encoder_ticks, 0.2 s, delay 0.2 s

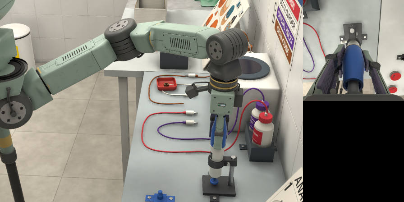R joints -36 111 80 75 72 104 136, 793 -47 167, 0 0 -100, 1 -100 0, 36. Torso joints 583. Base. Camera 769 -941 824, -13 84 -53, 99 16 0
1642,3306,2958,2904,2870,3234,3596,36,583,0,0,2048

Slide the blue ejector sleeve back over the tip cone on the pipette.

1643,3306,2959,2902,2870,3234,3597,57,583,0,0,2048
